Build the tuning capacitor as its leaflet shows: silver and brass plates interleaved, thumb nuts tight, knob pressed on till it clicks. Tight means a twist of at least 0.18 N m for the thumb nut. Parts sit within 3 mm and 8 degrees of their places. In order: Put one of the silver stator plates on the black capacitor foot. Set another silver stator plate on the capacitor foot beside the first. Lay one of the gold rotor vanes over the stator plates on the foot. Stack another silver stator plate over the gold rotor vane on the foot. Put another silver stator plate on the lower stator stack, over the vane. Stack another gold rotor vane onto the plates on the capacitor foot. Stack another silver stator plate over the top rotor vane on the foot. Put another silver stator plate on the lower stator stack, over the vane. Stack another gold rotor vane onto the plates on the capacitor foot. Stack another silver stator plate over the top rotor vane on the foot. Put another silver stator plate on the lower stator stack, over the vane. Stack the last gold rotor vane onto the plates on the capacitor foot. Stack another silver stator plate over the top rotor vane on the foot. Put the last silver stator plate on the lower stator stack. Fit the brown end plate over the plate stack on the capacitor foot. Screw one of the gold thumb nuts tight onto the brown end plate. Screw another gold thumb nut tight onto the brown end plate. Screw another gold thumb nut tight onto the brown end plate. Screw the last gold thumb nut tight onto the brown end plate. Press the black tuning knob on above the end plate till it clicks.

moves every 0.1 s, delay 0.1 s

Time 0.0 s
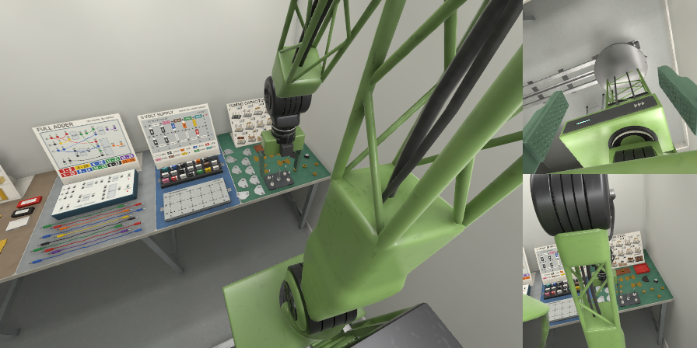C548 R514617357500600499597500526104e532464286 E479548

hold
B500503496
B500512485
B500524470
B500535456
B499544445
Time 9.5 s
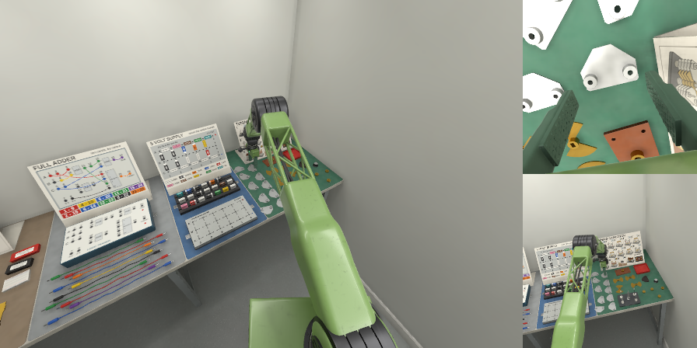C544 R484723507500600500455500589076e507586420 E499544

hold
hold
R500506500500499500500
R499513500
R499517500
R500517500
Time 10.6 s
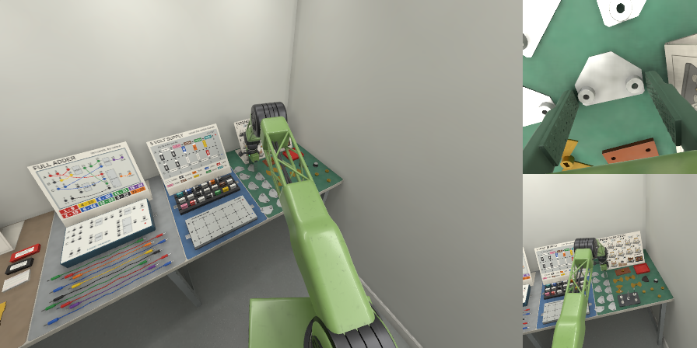C544 R484732507500600500454500589076e506593422 E499544

hold
hold
hold
hold
hold
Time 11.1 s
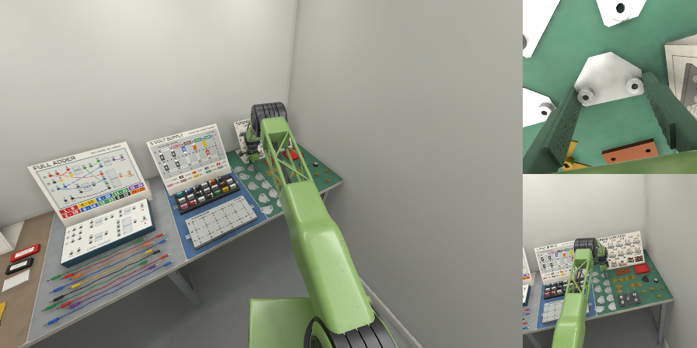C544 R484732507500600500454500589068e506593422 E499544

R500499500500500500490
hold
R500500500
hold
hold
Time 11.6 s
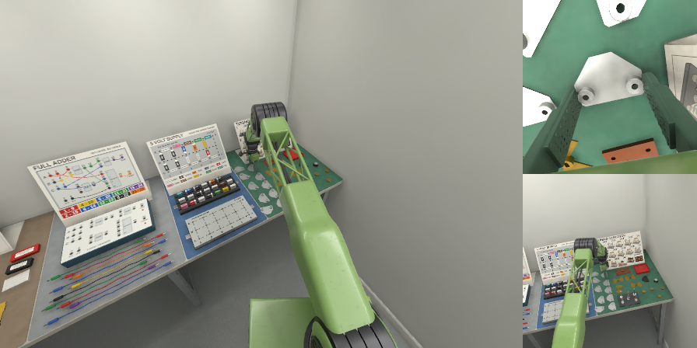C544 R484732507500600500454500589068e506593422 E499544

hold
hold
R500492500
R502484498
R512474493
R523470487
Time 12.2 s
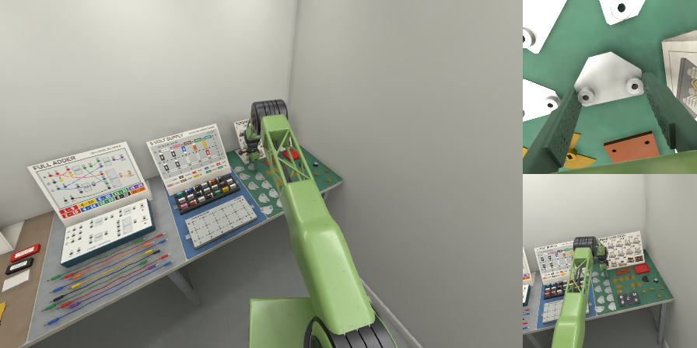C544 R484729507500600500454500589068e506590421 E499544

R535470479
R542474475
R547478472
R549481471499499500500
R549484471
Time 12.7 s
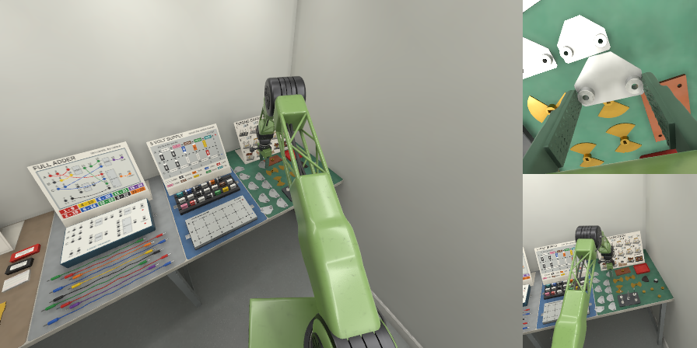C544 R506713494500600501454499589068e519568416 E499544

R549486471
R550487471
R551488471500499500500
R550490471
R550492470
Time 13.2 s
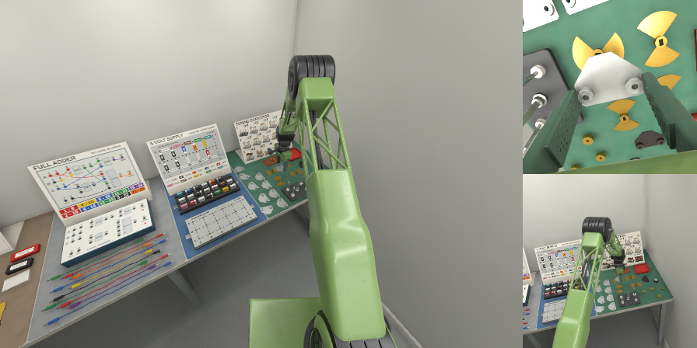C544 R531707480499600501453499588068e537551410 E499544

R550493470499499499500
R550494471
R546496473
R540498476
R529501483
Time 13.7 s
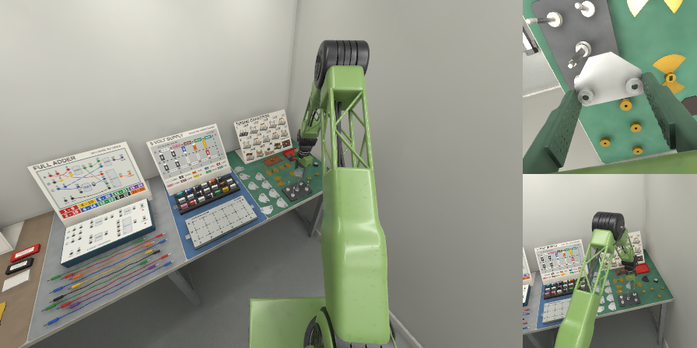C544 R560703463500600500452500588068e555541404 E499544

R518504489
R508504496
R502501499
hold
hold
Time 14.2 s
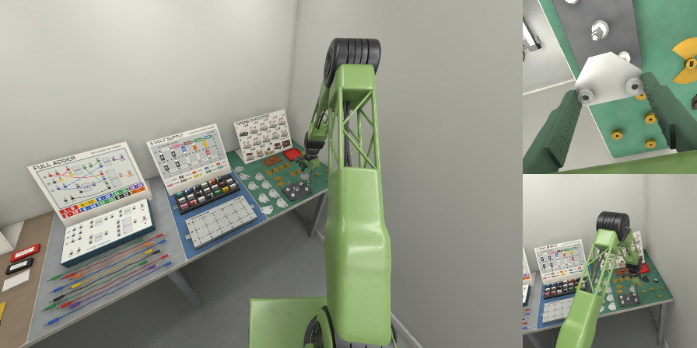C544 R567704459500600500452500588068e561540402 E499544

R500505499
R500510499
R500510499
R500508500
R500506500
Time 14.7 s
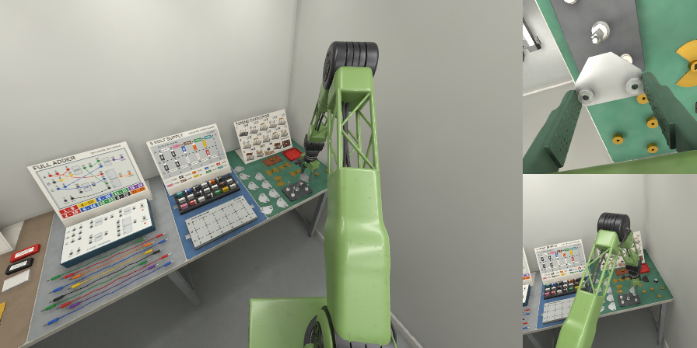C544 R566707459500600500452500588068e561542404 E499544

R500507501
R500511500
R500516500
R500522500
R500525500
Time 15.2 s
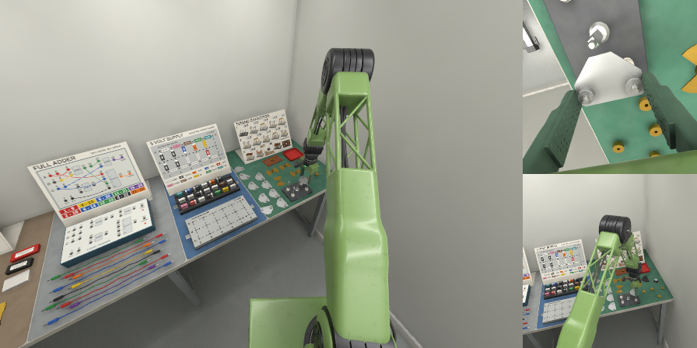C544 R566713459500600500452500588068e562546407 E499544

R500525500
R500522500
R500515500
R500509500
R499504500
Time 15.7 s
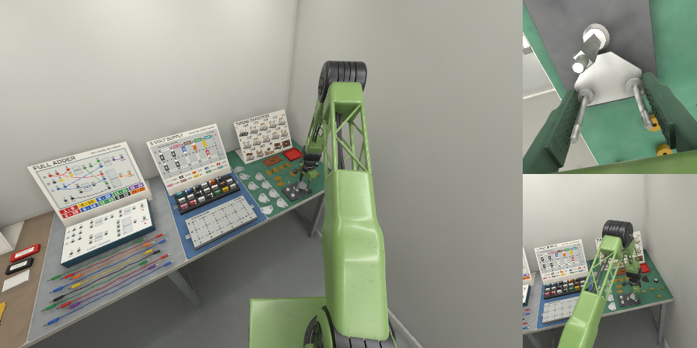C544 R566725459500600500452500588068e562555412 E499544

hold
R500501500
hold
R500500500
hold
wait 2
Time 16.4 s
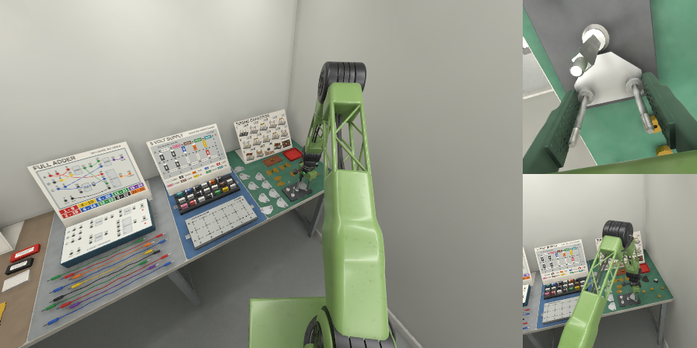C544 R566725459500600500452500588068e562556412 E499544

R500500500500500500510
R500500500500500500508
hold
hold
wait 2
R500492500
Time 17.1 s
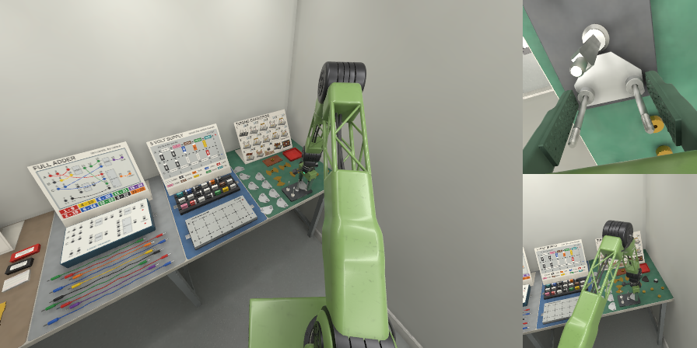C544 R566725459500600500452500588076e562556412 E499544

R500483500
R500470500
R500462500
R498456500
R495455502
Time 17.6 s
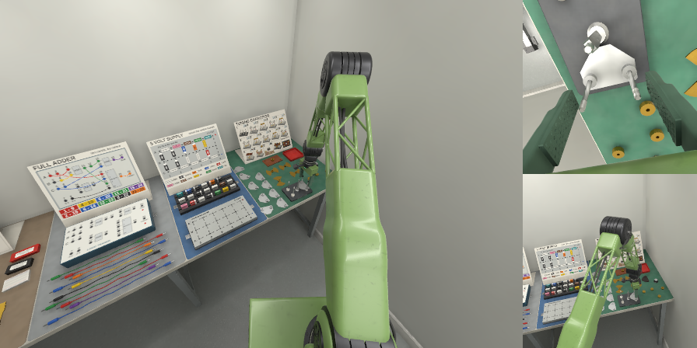C544 R566714459500600500452500588076e561547407 E499544

R483461507500504500500
R469469513500509500500
R454481519500515500500
R446491522500521501500
R443501523500525501500
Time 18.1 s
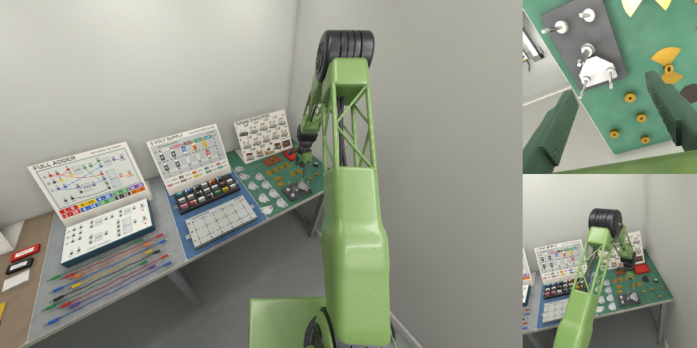C544 R557696463500600500460500592076e552535400 E499544

R443507523500527500500
R443510524500528500500
R443513523500528501500
R444515523500528501500
R445517523500528500500
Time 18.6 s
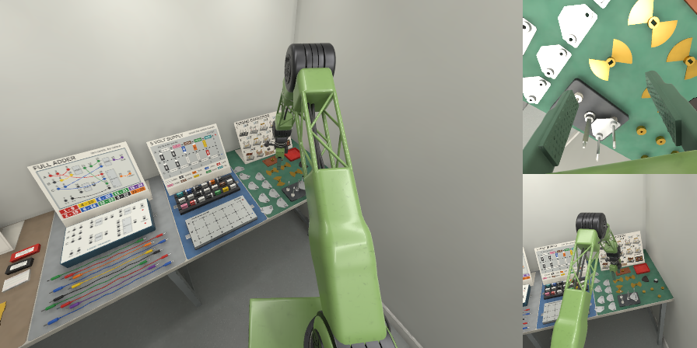C544 R523698476500600500513500599076e531544405 E499544

R445518523501528500500
R445520522501528500500
R446520522500528501500
R446521523500527501500
R447522522501525500500
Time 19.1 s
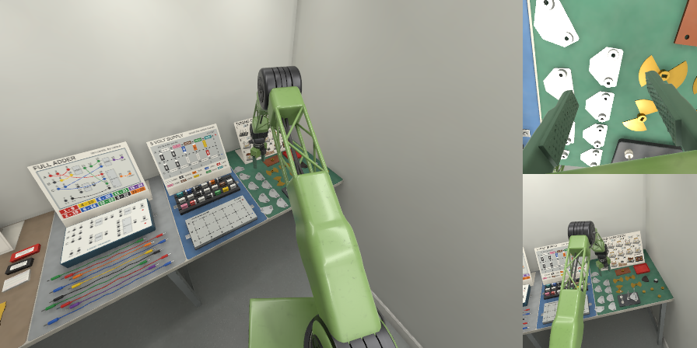C544 R495707487500600500557500582076e511561411 E499544

R447523521501521500500
R451523520500515501500
R457521518500509501500
R469516513
R480511508
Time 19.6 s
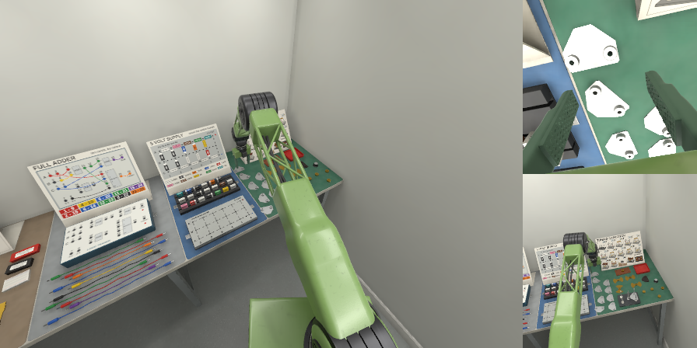C544 R465720499500600499585500553076e494583415 E499544

R492505504
R498502501
hold
hold
R500507500
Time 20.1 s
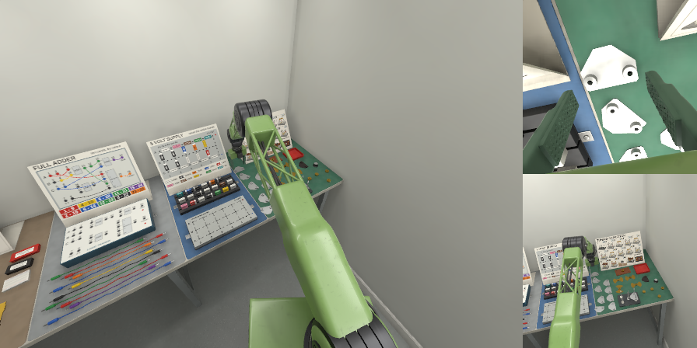C544 R460723501500600500585500553076e491588416 E499544

R500513500500501500500
R500518500
R500516500
R500512500501500500500
R500509500
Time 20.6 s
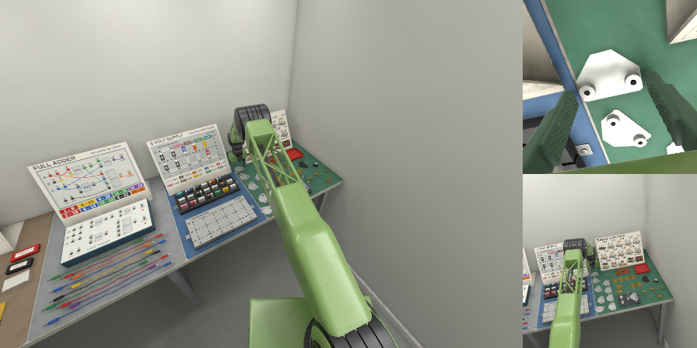C544 R460730501500600500585500552076e491593417 E499544

R500504500
hold
R500500500500500500486
hold
R500500500
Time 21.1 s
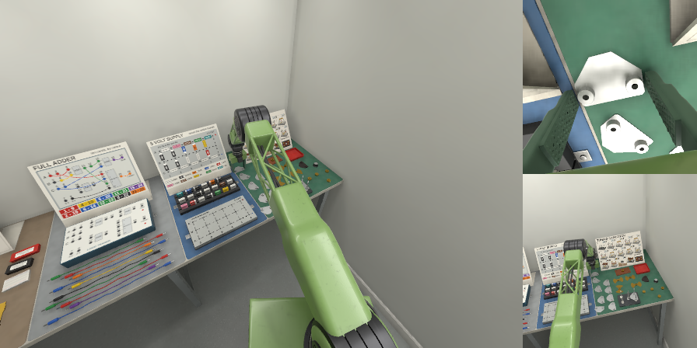C544 R460732501500600500585500553076e491594418 E499544

hold
hold
hold
R500500500500500500492
hold
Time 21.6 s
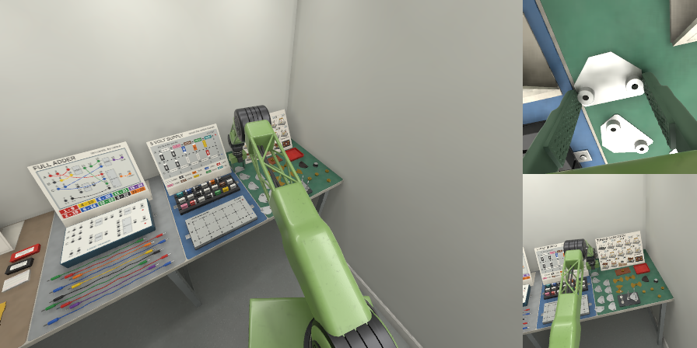C544 R460732501500600500585500553068e491594418 E499544

hold
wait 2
R500491500
R501482500
R506475496500501500500
R513474491500503500500
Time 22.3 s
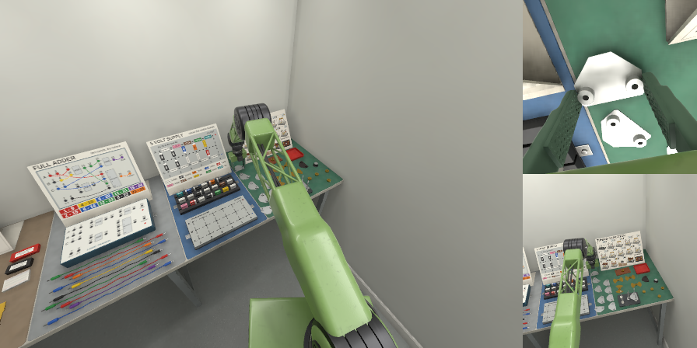C544 R460730501500600500585500553068e491591417 E499544

R527474482500510500500
R540476473499518500500
R548479467499527500500
R551482466499534500500
R552484465499536500500
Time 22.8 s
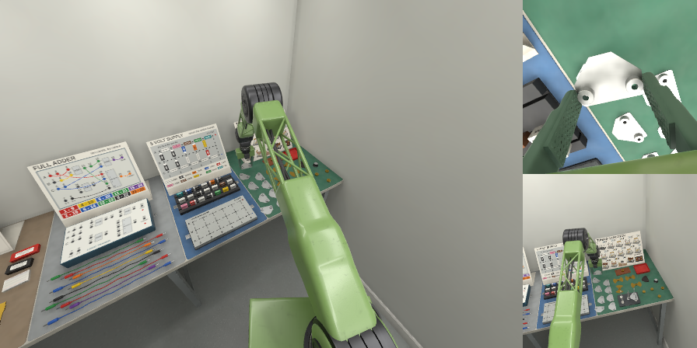C544 R474716492500600501594500534068e501570412 E499544

R553486465499536500500
R552487464499537500500
R553488464499537500500
R553490465499536500500
R553491465500536500500
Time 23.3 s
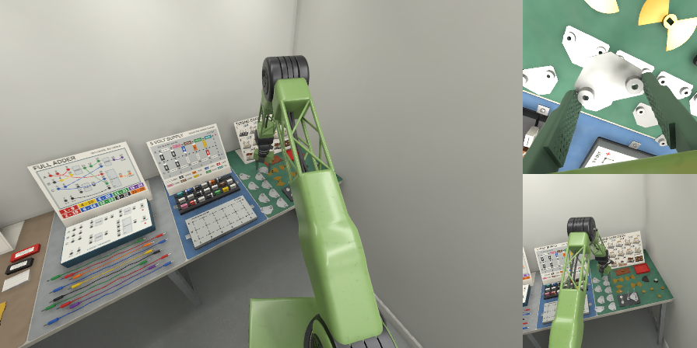C544 R505708471499600500592501461068e519549406 E499544

R553492464500535500500
R553492465499532500500
R550495467499523499500
R544498470499514499500
R532500478499507500500
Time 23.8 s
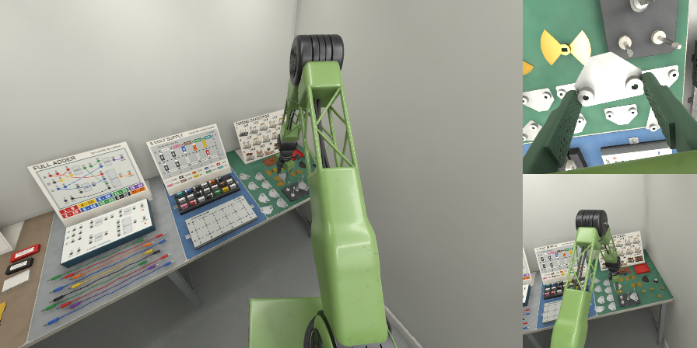C544 R534704453500600501554501416068e537537401 E499544

R521503487
R510504494
hold
hold
hold
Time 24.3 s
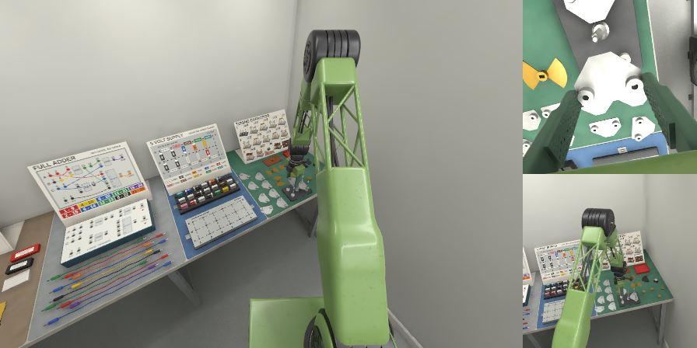C544 R544704446500600500549500413068e545535400 E499544

R499505501
R499509500501501500500
R500510500
R500507500
R500506501
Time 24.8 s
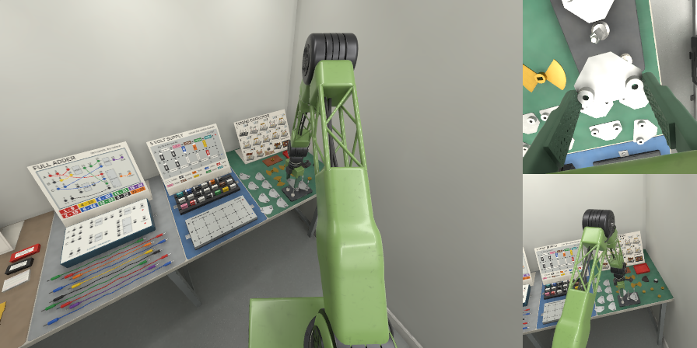C544 R544707446500600500548501412068e545537401 E499544

R500507501
R500511500
R500516500
R500523500
R500525500
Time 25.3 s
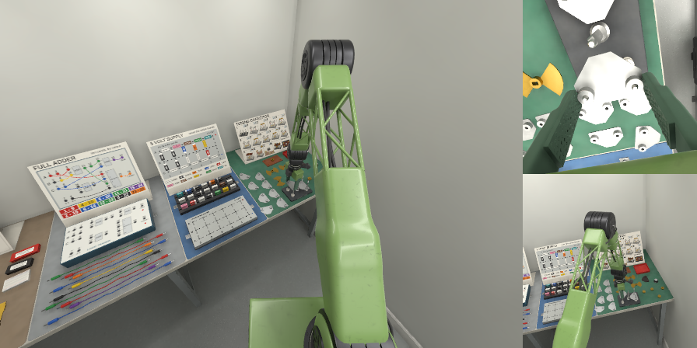C544 R544712446500600501548501412068e545542404 E499544

R500525500
R500522500
R500515500
R500509500
hold
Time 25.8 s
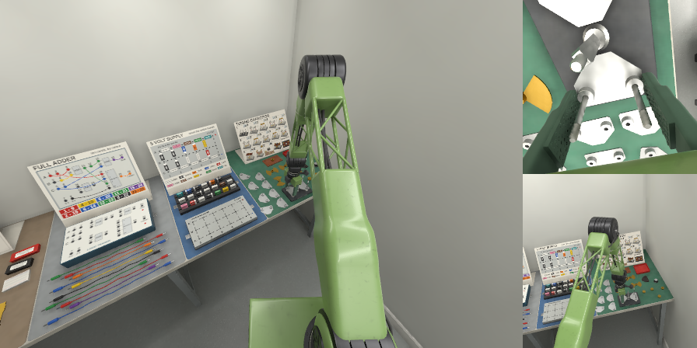C544 R544725446500600500548501412068e544551410 E499544

hold
R500502500500500500510
R500502500500500500508
R500501500
hold
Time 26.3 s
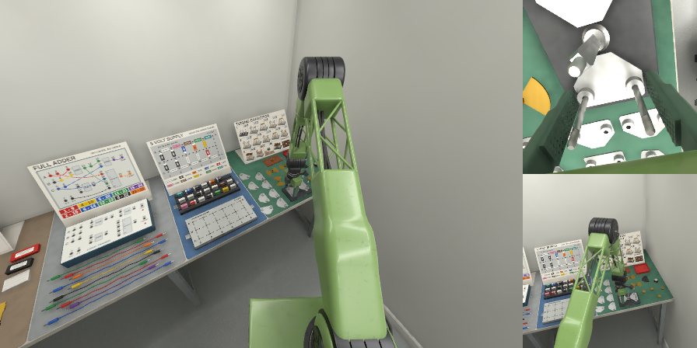C544 R544726446500600500548500412075e544552411 E499544

hold
hold
R500492500
R500482500
R500470499
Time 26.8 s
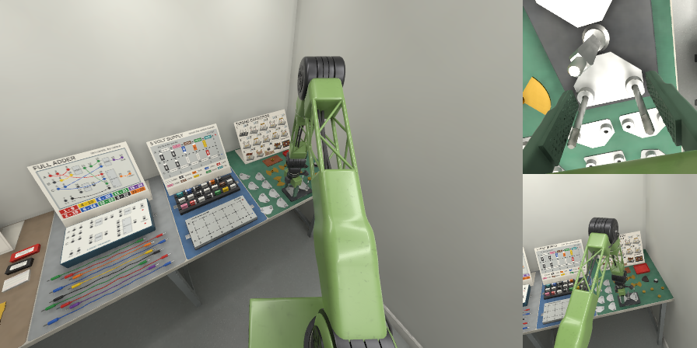C544 R544726446500600500548500412076e544551410 E499544

R500462500
R501456502
R502454506500500500460
R505460516500500500460
R509472527499500500460
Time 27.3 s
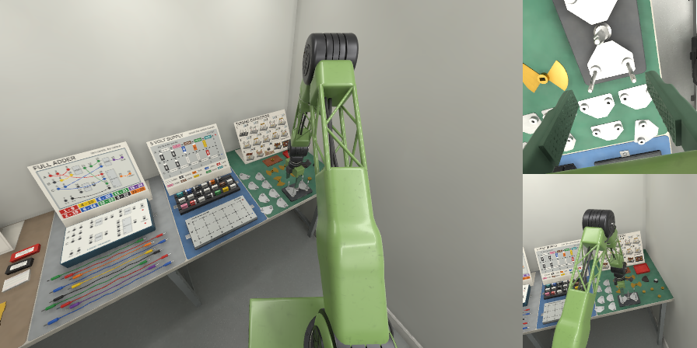C544 R544704447500600501548501412073e545535400 E499544

R513491541499501500465
R516506550
R517520552500502500500
R517529550
R515535548501501500500
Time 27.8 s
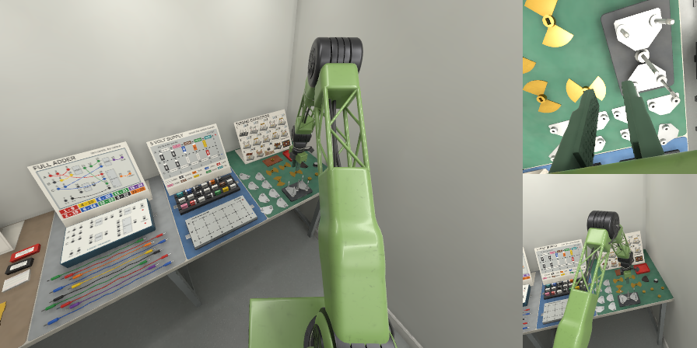C544 R551701469500600499546500411027e550541404 E499544

R514538546501501500500
R513539540
R511537532501501500500
R507529521
R503521511
